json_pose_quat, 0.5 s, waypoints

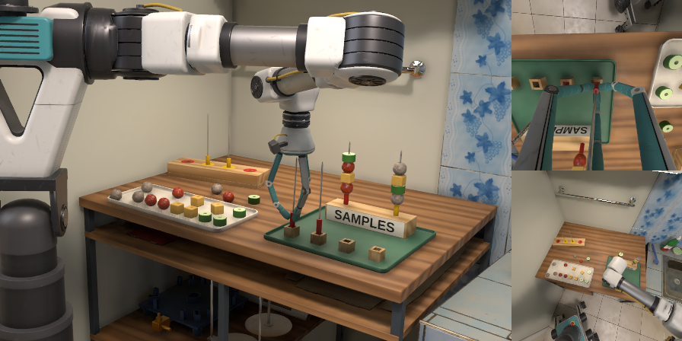R 254 -511 53, 0 0 -100, 94 33 0, 8, tips 0 -12 199, 8 5 198, -8 5 199. Base. Camera -1043 -327 501, 96 -7 -26, -7 -100 2
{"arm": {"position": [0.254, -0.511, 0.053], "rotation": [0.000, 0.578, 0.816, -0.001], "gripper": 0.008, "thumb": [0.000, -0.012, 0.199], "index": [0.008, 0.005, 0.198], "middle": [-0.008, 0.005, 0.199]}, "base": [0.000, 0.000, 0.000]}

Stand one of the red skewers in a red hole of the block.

{"arm": {"position": [0.255, -0.511, 0.073], "gripper": 0.000, "thumb": [0.000, -0.005, 0.197], "index": [0.000, 0.000, 0.195], "middle": [0.000, 0.000, 0.195]}}
